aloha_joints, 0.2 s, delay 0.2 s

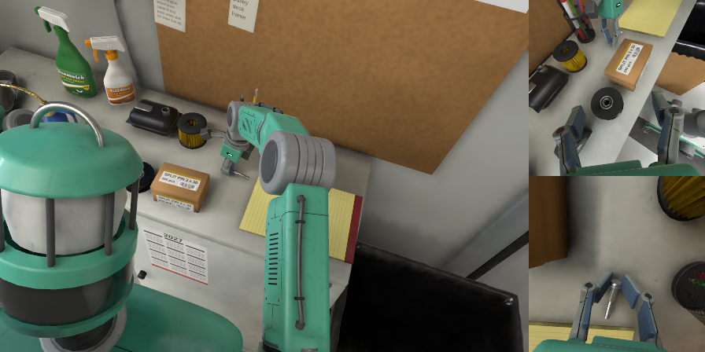R joints 120 -13 25 67 -8 -48 123, 593 2 1016, 2 17 -98, 100 -8 0, 16. L joints 160 39 9 139 6 0 110, 423 221 1128, 44 -55 -71, -78 -63 0, 95. Torso joints 402. Base. Camera -45 -204 1863, 60 9 -79, 29 -95 11
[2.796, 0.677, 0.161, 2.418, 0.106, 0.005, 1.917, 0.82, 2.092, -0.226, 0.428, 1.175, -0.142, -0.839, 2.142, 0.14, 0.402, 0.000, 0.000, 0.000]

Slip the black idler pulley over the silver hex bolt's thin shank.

[2.797, 0.677, 0.161, 2.419, 0.106, 0.006, 1.917, 0.82, 2.182, -0.163, 0.474, 1.222, -0.102, -0.863, 2.109, 0.06, 0.402, 0.000, 0.000, 0.000]
